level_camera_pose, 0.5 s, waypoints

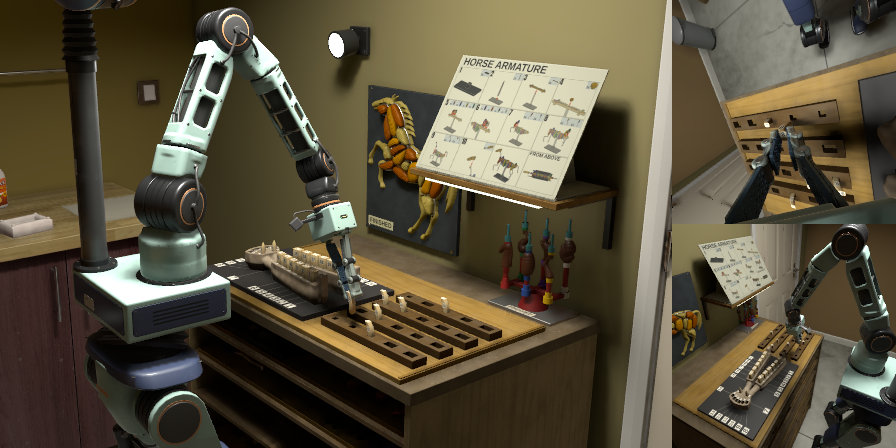R 37 657 1801, 29 89 -35, -55 45 70, 12. Base. Camera 767, 0 27 96, 100 -1 0
R509664700529589465445545570012 B500500500

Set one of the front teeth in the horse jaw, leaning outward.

R498647718529589465445545570000
